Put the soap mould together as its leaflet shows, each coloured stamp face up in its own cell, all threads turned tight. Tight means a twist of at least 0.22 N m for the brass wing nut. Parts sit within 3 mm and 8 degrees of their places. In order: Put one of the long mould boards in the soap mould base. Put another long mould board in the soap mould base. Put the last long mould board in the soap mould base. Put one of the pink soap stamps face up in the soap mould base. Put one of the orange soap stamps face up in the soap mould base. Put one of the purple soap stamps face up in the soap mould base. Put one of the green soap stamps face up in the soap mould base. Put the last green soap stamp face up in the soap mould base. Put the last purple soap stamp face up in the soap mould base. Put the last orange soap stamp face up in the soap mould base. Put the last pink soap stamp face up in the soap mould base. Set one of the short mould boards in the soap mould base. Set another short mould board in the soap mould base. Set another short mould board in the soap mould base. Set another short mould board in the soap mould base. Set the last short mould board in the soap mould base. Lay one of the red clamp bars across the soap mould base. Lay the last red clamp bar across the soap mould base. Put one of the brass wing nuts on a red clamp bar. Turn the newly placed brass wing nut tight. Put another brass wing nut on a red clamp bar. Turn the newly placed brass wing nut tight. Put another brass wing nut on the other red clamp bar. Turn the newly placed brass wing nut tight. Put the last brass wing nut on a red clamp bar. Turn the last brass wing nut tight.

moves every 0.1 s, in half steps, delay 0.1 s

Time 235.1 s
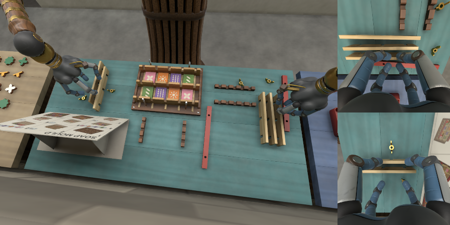C570 R391676352525597497424518438089t500446679i554500679m500554679r446500679e331591448 L611677316487599502439491578027t500524679i523500679m500477679r477500679e657549393

L500528500
L498524502
L498516502498502500500
L500506502
L500500502
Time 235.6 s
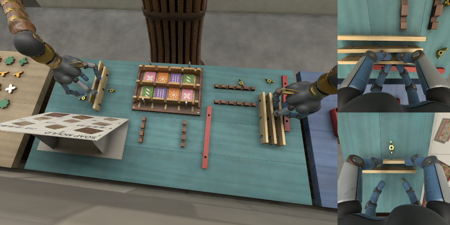C570 R391676352525597497424518438089t500446679i554500679m500554679r446500679e331592448 L611684316488599501439491579027t500524679i523500679m500477679r477500679e657553391

hold
hold
Lt500495500i496500500m500505500r505500500
hold
Lt500495500i496500501m500506500r506500500
